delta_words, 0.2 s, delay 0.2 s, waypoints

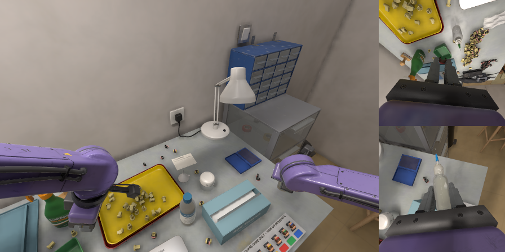R 335 523 386, 31 80 51, 86 0 -51, 34. L -252 460 210, -34 94 -3, 8 0 -100, 17. Base. Camera 670, 0 60 80, 100 0 0

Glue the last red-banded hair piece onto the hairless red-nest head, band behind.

R right 2 near 2 tipaway 0 close 1 L right 2 near 1 cw 1 close 4 B475502392
